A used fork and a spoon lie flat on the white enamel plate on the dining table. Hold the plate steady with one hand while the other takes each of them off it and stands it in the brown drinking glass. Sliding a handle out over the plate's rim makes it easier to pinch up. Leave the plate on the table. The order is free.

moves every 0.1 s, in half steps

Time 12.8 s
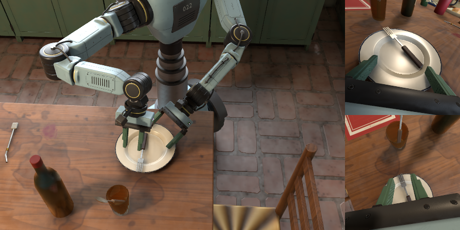C551 R464748421486592464403494522037e405702473 L480780453430545444437500578110e562741544

R512552545535488490500
R512554545534490489500
R511558543534490489500
R510558537531490490500e505504496
R506554523519492493500e505498497
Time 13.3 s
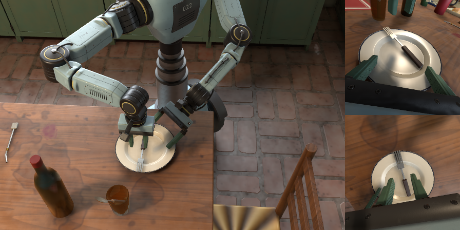C551 R468764434499600497400499509037e404704473 L480780453430545444437500578110e562741544

R502546510e503504497
R501526502e502506499
hold
R500500500
hold
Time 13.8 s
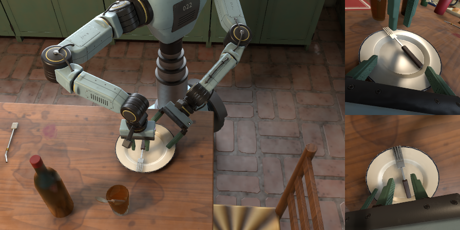C551 R468771435500600500400500508037e405704473 L480780453430545444437500578110e561741544

R499504498500500500483
R501518497
R501532497
R499538498
R499536498500502500500
